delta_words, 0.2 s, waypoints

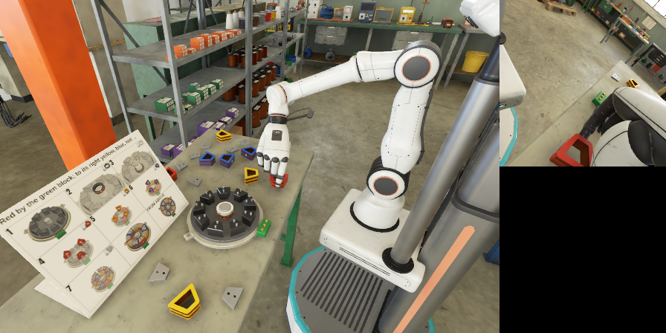R 108 605 783, -1 100 1, -15 1 -99, 28, tips 22 32 176, 22 99 178, 9 64 89, -14 61 80, -31 60 72. Base. Camera 660, 0 58 81, 100 0 0

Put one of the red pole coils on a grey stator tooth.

R left 15 up 25 near 26 cw 15 close 15t502524494i502476494m500500500r500500500l501500500
